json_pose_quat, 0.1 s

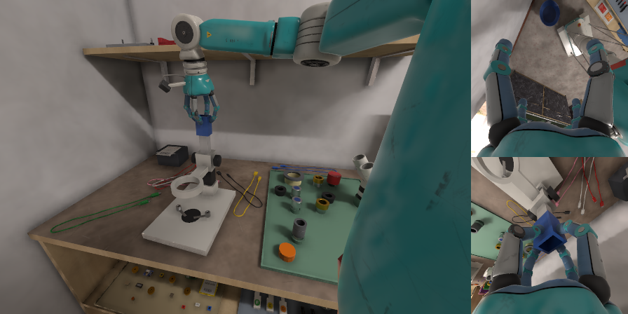R 534 -436 293, 9 -17 -98, 38 -91 19, 28, tips 0 -20 123, 23 0 122, 0 21 123, -25 0 123. L 374 302 546, -5 0 -100, 28 -96 -2, 126, tips 0 73 123, 73 0 123, 0 -73 123, -73 0 123. Base. Head -53 24. Camera 132 -74 402, 55 -73 -41, -80 -61 0
{"right": {"position": [0.534, -0.436, 0.293], "rotation": [0.093, 0.976, 0.196, 0.027], "gripper": 0.028, "thumb": [0.000, -0.020, 0.123], "index": [0.023, 0.000, 0.122], "middle": [0.000, 0.021, 0.123], "ring": [-0.025, 0.000, 0.123]}, "left": {"position": [0.374, 0.302, 0.546], "rotation": [0.006, -0.990, -0.139, 0.023], "gripper": 0.126, "thumb": [0.000, 0.073, 0.123], "index": [0.073, 0.000, 0.123], "middle": [0.000, -0.073, 0.123], "ring": [-0.073, 0.000, 0.123]}, "base": [0.000, 0.000, 0.000], "head": [-0.919, 0.420]}

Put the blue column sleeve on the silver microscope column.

{"right": {"position": [0.534, -0.437, 0.289], "rotation": [0.093, 0.976, 0.196, 0.026], "gripper": 0.013, "thumb": [0.000, -0.007, 0.116], "index": [0.002, 0.003, 0.111], "middle": [0.000, 0.006, 0.116], "ring": [-0.004, 0.003, 0.113]}, "left": {"position": [0.373, 0.303, 0.546]}}
